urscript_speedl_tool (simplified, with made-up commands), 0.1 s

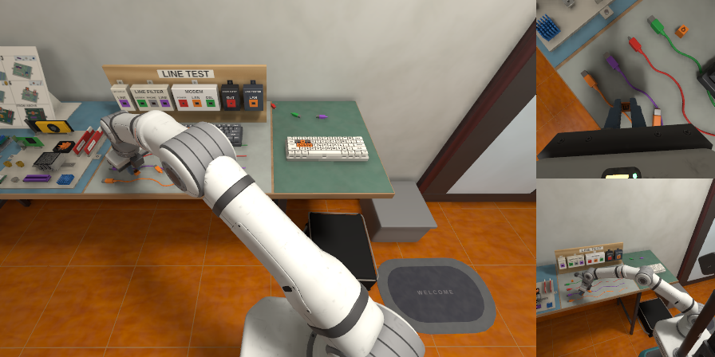R -448 597 558, -31 93 21, 57 0 82, 15. Base. Camera 635, 0 76 65, 100 0 0

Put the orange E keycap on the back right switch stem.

speedl(in_tool([-0.065, 0.161, -0.178, -0.31, 0.00, 0.78]), a=5)
rq_move(227)
set_base([0.000, 0.000, 0.00])
